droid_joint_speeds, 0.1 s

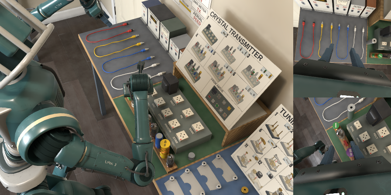R joints 44 28 -34 120 -116 99 -3, 430 -71 178, 22 47 -86, 91 -42 0, 50. L joints 56 60 -30 108 -110 92 18, 519 327 264, 52 -13 -85, -26 -96 -1, 50. Torso joints 365. Base. Camera 31 -751 1080, 35 54 -76, 84 -55 0

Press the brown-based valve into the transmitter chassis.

[0.00, 0.00, 0.00, 0.00, 0.00, 0.00, 0.00, 0.54, 0.00, 0.00, 0.00, 0.00, 0.00, 0.00, 0.00, 0.54, 0.000, 0.037, -0.137, -0.29]
